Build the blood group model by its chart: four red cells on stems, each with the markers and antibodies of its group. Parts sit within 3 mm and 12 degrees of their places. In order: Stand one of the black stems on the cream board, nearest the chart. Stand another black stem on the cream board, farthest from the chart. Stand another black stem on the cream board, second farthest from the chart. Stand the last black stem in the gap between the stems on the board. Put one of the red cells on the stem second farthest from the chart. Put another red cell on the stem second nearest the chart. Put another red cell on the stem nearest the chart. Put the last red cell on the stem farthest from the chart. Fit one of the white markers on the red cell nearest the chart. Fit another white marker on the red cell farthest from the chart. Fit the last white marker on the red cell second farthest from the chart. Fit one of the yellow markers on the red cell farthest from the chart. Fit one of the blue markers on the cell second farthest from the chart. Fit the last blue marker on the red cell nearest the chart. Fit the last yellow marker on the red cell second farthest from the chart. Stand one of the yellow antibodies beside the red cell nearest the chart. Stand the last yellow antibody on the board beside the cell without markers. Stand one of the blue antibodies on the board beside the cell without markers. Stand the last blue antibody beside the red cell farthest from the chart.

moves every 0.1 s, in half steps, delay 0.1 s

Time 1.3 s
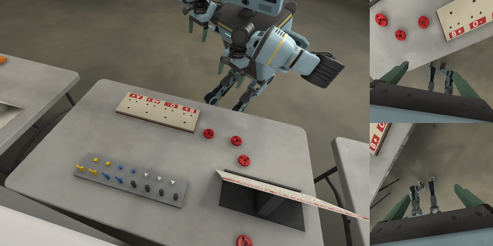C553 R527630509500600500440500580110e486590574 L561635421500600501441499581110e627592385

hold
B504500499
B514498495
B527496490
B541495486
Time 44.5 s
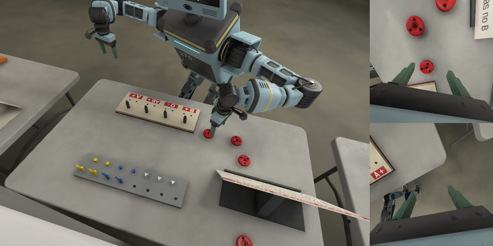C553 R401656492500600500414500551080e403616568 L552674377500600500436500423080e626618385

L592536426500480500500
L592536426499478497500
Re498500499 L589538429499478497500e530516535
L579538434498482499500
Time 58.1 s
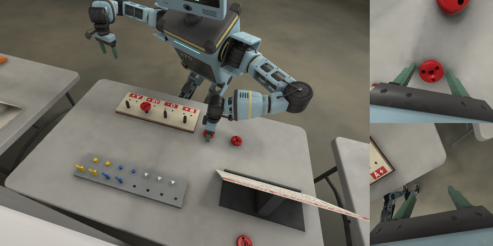C553 R401656492500600500414500551080e403616568 L544697387501600501475501403070e616618378

L500500500500500500460
L500500500500500500490
L500492500500500500490
L497482503500498500490
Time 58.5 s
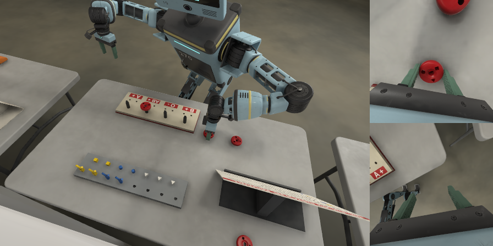C553 R401656492500600500414500551080e403616568 L544697387501600501475501403056e616618378

L480464508500490500500
L457446515500480500500e461472478
L430432525500466500500e428454470
L413428532499454502500e408446467
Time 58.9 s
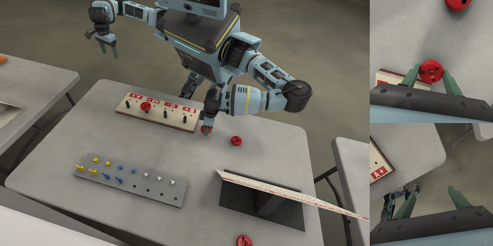C553 R401656492500600500414500551080e403616568 L536686390501600501490501401056e607612374

L406426536499448502500
L403424539499448502500
L401432538500448500500
L396442539500446500500e382450500
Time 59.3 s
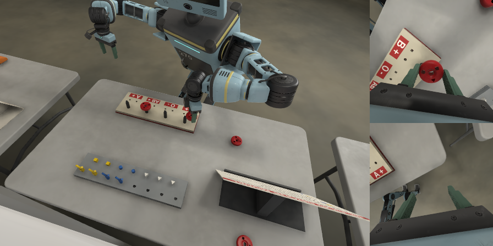C553 R401656492500600500414500551080e403615568 L518672397501600500524500403056e590604370

L391468542499446502500e379454510
L391494543499448502500
L403526537499456502500
L423550529499464502500
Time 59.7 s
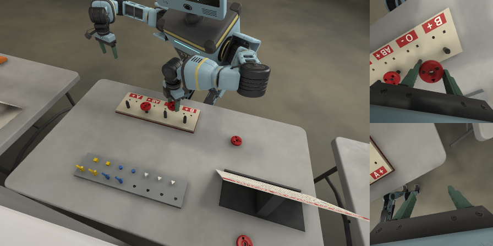C553 R401656492500600500414500551080e403616568 L494667407501600501559500419056e563595371

L456550517499480502500
L485538506499494502500
L498522499
hold
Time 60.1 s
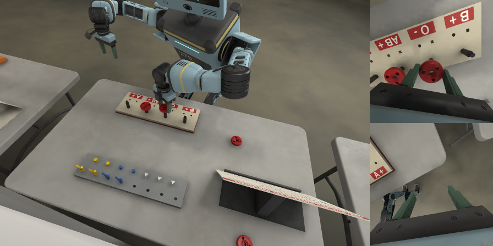C553 R401656492500600500414500551080e403616568 L486676410501600500569500428056e549600373

hold
hold
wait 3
L503500499
hold
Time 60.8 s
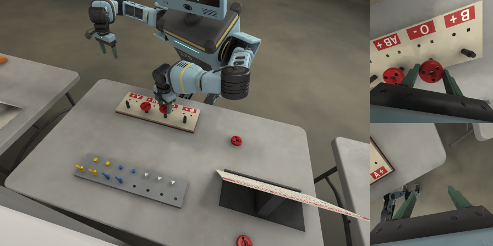C553 R401656492500600500414500551080e403616568 L486676410501600500569500428056e550600373

hold
hold
L499500502502498501500
L501504504
L501508504502498501500
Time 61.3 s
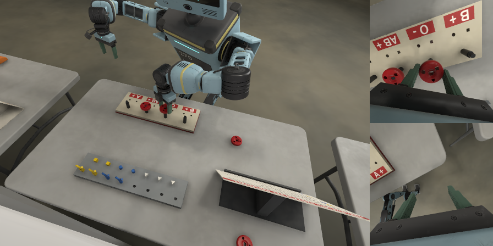C553 R401656492500600500414500551080e403616568 L486676410500600501570501428056e550600373

L501510503
L500510500
L500512500
L499512502e496502501
